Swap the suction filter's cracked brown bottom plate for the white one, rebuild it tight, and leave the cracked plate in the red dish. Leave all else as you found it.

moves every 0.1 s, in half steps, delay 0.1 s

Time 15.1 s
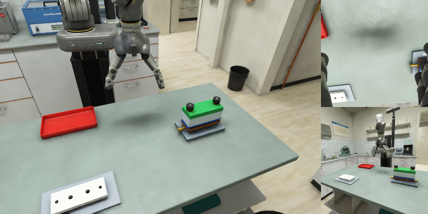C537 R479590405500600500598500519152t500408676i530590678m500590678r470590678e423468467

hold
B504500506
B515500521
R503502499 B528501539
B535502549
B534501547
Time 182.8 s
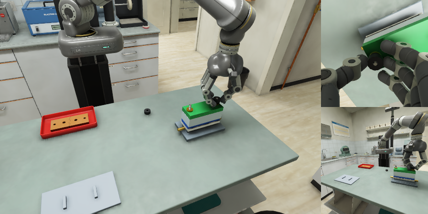C537 R555603402500600500401500516023t500477676i530518677m500524678r470518677e489506470

R498500499500550500500t500499500m500501500
R498500499500518500500t500498500i500502500m500502500r500502500
R500500500500482500500t500497500i500504500m500503500r500504500
R500500500500450500500t500496500i500505500m500504500r500505500
R499500502500428500500t500494500i500507501m500504500r500507501
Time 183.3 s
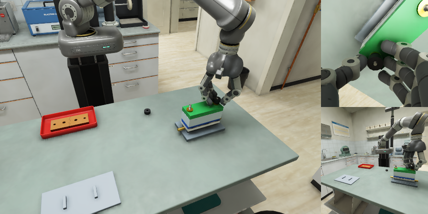C537 R555603401500600500411500546027t500475676i530520677m500526678r470519677e491508472

R499498502500412500500i500506501m500502500r500506501
R499500502500400500500r500505501
R500500500500394500500i500503501m500499500
R499500502500392500500
R499498502500392500500r500501500
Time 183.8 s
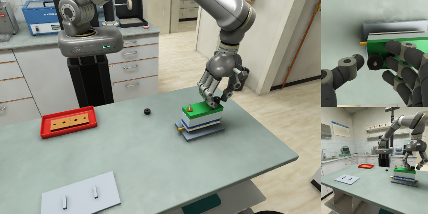C537 R555604402500600500407500462036t500470676i530527678m500529678r470527678e487504467

R497498501500394500500
R498500499500394500500
R497500501501394498500
R497498501501394498500
R498498499500392500500
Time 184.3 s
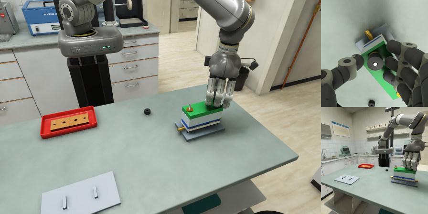C537 R554604402500600500485500401035t500470676i530528678m500528678r470528678e482500461

R498500499500392500500
R500500500500394500500
R498500499500394500500
R498498499500392500500
R499500497500394500500
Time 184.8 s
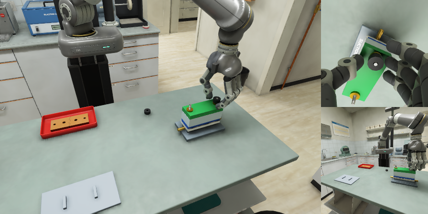C537 R554603402500600500578500437035t500470676i530528678m500528678r470528678e478499454

R498500499500398500500
R498500499500400500500
R501498498500398500500
R501500498500398500500
R501500498500398500500
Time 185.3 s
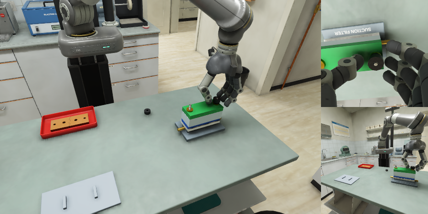C537 R554603402500600500595500531035t500470676i530528678m500528678r470528678e474499448

R500500500500398500500
R500500500500398500500
R500500500500402500500
R501500498500410500500
R501500498500424500500t500506500i500494500m500494500r500495500
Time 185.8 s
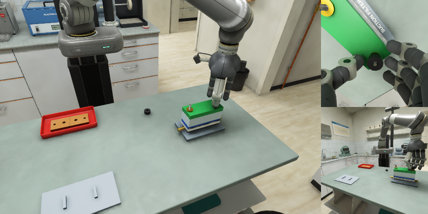C537 R554603401500600500527500596035t500470676i530528678m500528678r470528678e470501442

R500500500500442500500
R499500502500460500500m500494500r500495500
R500500500500482500500t500506500i500495500m500500499r500495500
Rt500505498i500497499m500496499r500498499
Rt500514495i500493498m500491497r500494498
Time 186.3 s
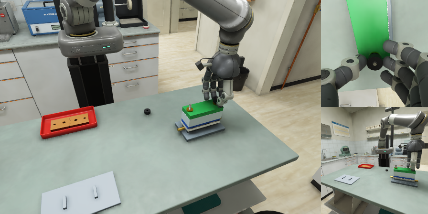C537 R554603401500600500479500598026t500475676i530522678m500524679r470522678e469502440

Rt500520491i500490496m500485495r500490496
R499500502500506500500t500517493i500492497m500486496r500492497
R499498502500522500500t500517493i500494498m500485495r500494498
R498498503500542500500t500514495i500498500m500485496r500498500
R498498503500564500500t500513495
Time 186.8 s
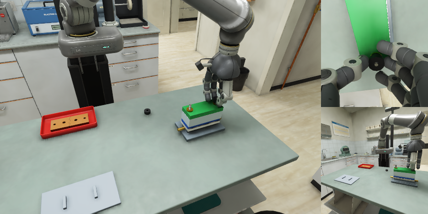C537 R554603401500600500486500599022t500480675i530512675m500525678r470513675e469502440

R498498503500582500500t500512496i500501501m500486496r500501501
R498498503500594500500t500510497i500502501m500488497r500502501
R498498503500600500500t500508497i500503501m500489497r500503501
R500498504499602502500t500507498i500503501m500490498r500503501
R500500504499602502500t500506498i500503501r500503501e518494529
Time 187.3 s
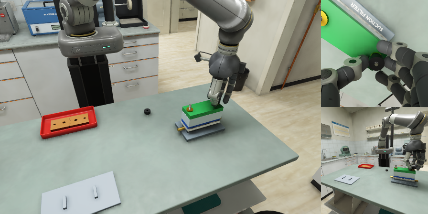C537 R554603401500600500560499580022t500479675i530512676m500525679r470514676e471500444

R501500503500602500500t500505498m500489497
R501500503500602500500m500490497
R499500502500604500500i500501500r500501500
R499500502500606500500
R501500503500606500500t500507497
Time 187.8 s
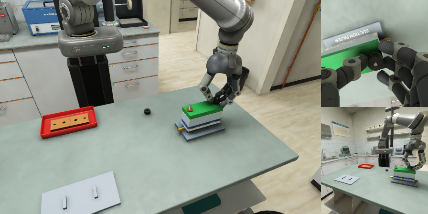C537 R554603402500600500600500493023t500478676i530515677m500524679r470516677e475499450

R502500501500606500500t500508497m500490497
R502500501500608500500t500509497i500499500r500499500
R502500501500608500500t500510497m500489497
R500500500500606500500r500498500
R500498500500606500500i500498500m500488497
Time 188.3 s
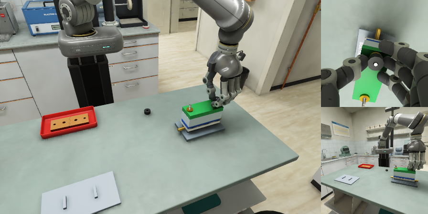C537 R554604402500600500545500411022t500478675i530515677m500524679r470516676e479499457

R501500498500606500500t500509497i500499500
R501500498500608500500t500508497m500490497
R501500498500608500500t500507498i500501500r500501500
R499500497500604500500t500505498i500502500m500491497r500502500
R498500499500596500500
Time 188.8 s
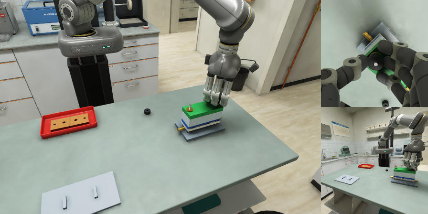C537 R555604402500600500447500415023t500478676i530514677m500524679r470515676e484501463

R498500499500584500500m500492498r500502501
R500500500502564501500m500490497r500501500
R499500497500546500500t500509497i500499500m500490497r500499500
R499500497500524500500
Rt500509497
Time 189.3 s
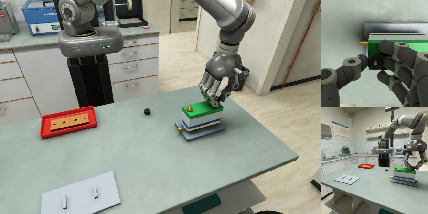C537 R555604402500600500404500471021t500478675i530515677m500523678r470517677e487504467

Rm500490497
R498498499500500500500
R498498499500504500500t500507498m500491497
R498500499500520500500
R498500499500536500500
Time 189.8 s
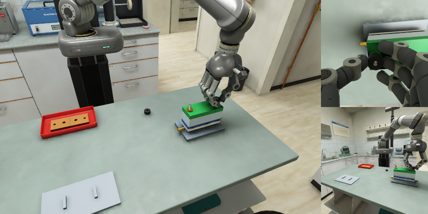C537 R555604402500600500403500476021t500478675i530515677m500523678r470516676e487504467

R500500500500544500500t500507498m500491498
R499500497500544500500t500506498i500501500r500501500
R498500499500528500500
Rm500492497
Rt500505498
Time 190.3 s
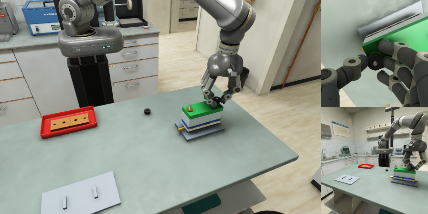C537 R555603402500600500400500508021t500478676i530515677m500523679r470516677e489505469

Rt500506498
Rt500505498m500494498
R500498500t500502500m500498500
Rt500499500i500501500m500501500r500501500
Rt500498500i500502500m500502500r500502500
Rt500497500i500504500m500503500r500504500
Rt500496500i500505500m500504500r500505500
Rt500491500i500512501m500507500r500510501
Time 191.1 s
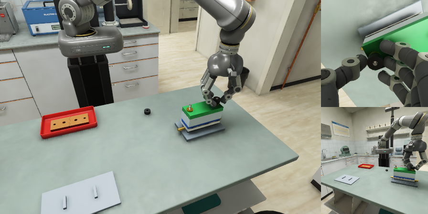C537 R555603402500600500400500508027t500475676i530518677m500526679r470519677e489505469

Ri500511501m500505499r500510501
Rt500494500i500509501r500508501
hold
hold
hold
R500496500500498500500
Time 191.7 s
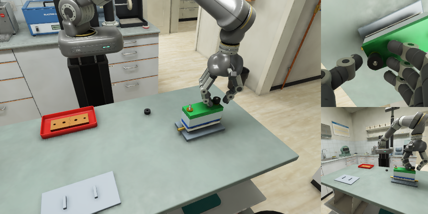C537 R555603402500600500400500508040t500467676i530530678m500531678r470530678e489505469

R498490499500492500500
R498480499500484500500
R497466501500470500500
R492456502500458500500e486476504
R478462506500452500500
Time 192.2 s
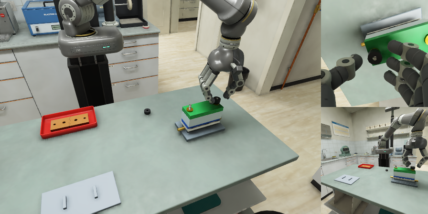C537 R554598402500600500400500490040t500467676i530530678m500531678r470530678e487503469

R462476510500448500500
R442486512500440500500
R423494518500432500500
R411498522500424500500
R404500525502418501500
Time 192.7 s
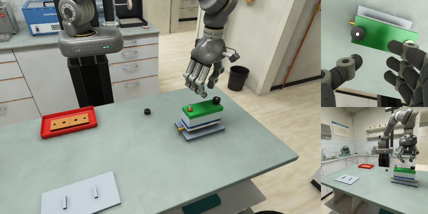C537 R539593405501600500422500437040t500467676i530530678m500531678r470530678e477488472

R402500526501414503500
R401500523499414502500
R405506524499416502500
R411516522501418503500
R419536520502418501500
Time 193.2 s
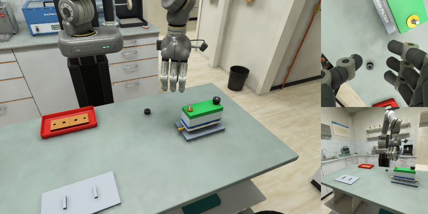C537 R512594412501600499493499400040t500467676i530530678m500531678r470530678e457471472

R427554518502418501500
R435564516501422503500
R445564514501428503500
R458556513500440500500
R468544507500454500500
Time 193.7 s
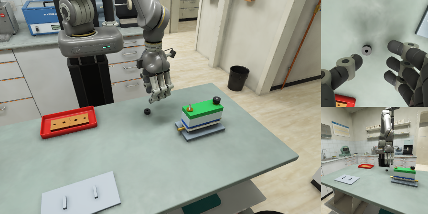C537 R494610417500600500562500422040t500467676i530530678m500531678r470530678e449468467

R476530505500468500500
R485520503500478500500
R489512503500486500500
R495506501500492500500
R497504501
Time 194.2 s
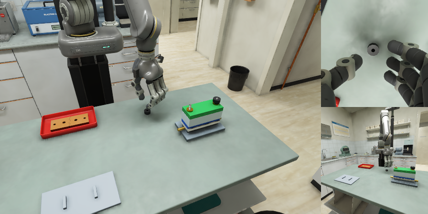C537 R489616418500600500580500440040t500467676i530530678m500531678r470530678e447469462

hold
R500500500500500500500
hold
R500500500t500501499
R499510502t500504499i500499500m500499500r500499500
R497524501t500502500m500498500
R497540501t500504499
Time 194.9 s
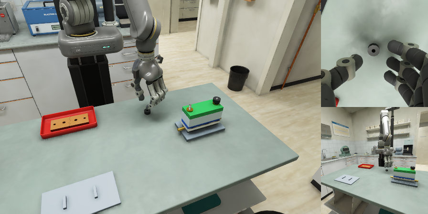C537 R489618418500600500580500441040t500468676i530530678m500531678r470530678e448470462

R497548501t500507498i500496499m500496499r500496499
R497544501t500499500i500500501m500499500r500500501
R498532499t500502501i500497501m500497501r500497501
R498520499t500502502i500497501m500497501r500497501
R499512502t500503501i500495500m500496500r500495500
